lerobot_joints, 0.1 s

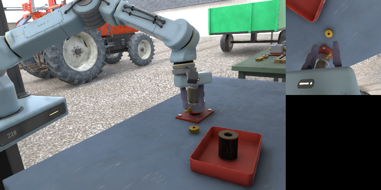R joints 144 -65 134 66 19 71 -155, 708 150 95, 9 -13 -99, -78 -62 1, 40. Torso joints 585. Base. Camera 850 -453 324, -41 86 -30, 91 40 -9
{"j1.pos": 144.0, "j2.pos": -65.3, "j3.pos": 133.8, "j4.pos": 65.8, "j5.pos": 18.9, "j6.pos": 70.7, "j7.pos": -154.7, "grip.pos": 55, "t1.pos": 584.5, "forward.pos": 0.0, "left.pos": 0.0, "turn_left.pos": 0.0}

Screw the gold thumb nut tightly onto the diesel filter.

{"j1.pos": 146.3, "j2.pos": -68.2, "j3.pos": 133.7, "j4.pos": 63.1, "j5.pos": 22.8, "j6.pos": 75.4, "j7.pos": -153.4, "grip.pos": 55, "t1.pos": 584.0, "forward.pos": 0.1, "left.pos": 0.0, "turn_left.pos": 0.0}
